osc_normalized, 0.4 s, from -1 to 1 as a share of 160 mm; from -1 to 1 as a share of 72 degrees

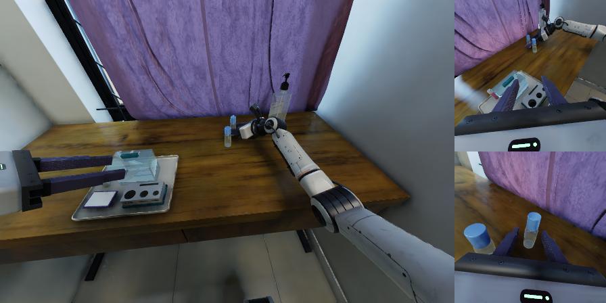R 778 -94 25, 72 52 -47, 58 -81 0, 63. L 433 247 162, 60 -60 -53, -71 -71 0, 62. Base. Head -6 42. Camera 153 -9 440, 74 -8 -67, -10 -99 0

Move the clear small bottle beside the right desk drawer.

[0.000, 0.001, 0.001, 0.000, 0.000, 0.000, 0.98, 0.000, 0.000, 0.000, 0.000, 0.000, 0.000, 0.03, 0.000, 0.000, 0.000, 0.000, 0.000]
